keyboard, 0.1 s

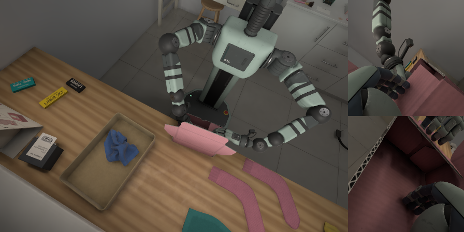R 189 909 352, 0 100 0, 75 0 -66, 61, tips 13 3 104, 17 76 105, 3 78 105, -11 76 102. L 334 845 325, -49 84 20, 78 53 -34, 58, tips 13 -4 104, 18 -74 105, 4 -75 105, -10 -75 102. Base. Camera 1664, 10 89 45, 99 -11 0

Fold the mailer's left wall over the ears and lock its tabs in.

R> z6 L> f8 k1 l3 x8 thumb 0 -1 0 index 0 2 0 middle 0 2 0 ring 0 2 0
